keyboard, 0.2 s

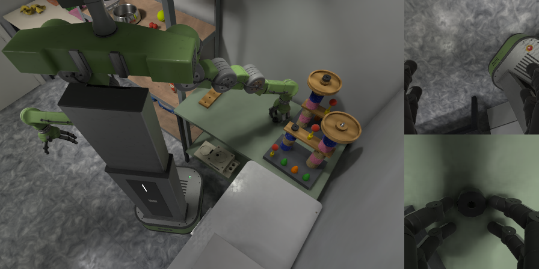R 413 1180 871, 0 100 0, -59 0 81, 41, tips 19 -28 146, 18 28 146, -18 28 146, -18 -28 147. L -791 1100 658, 0 100 0, 91 0 40, 126, tips 18 74 147, 18 -74 147, -18 -74 147, -18 74 147. Base. Camera 1942, -3 84 54, 100 3 0

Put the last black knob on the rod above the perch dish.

R> a1 f1 w1 x18 thumb 1 11 0 index 0 -11 0 middle 0 -10 0 ring 0 11 0
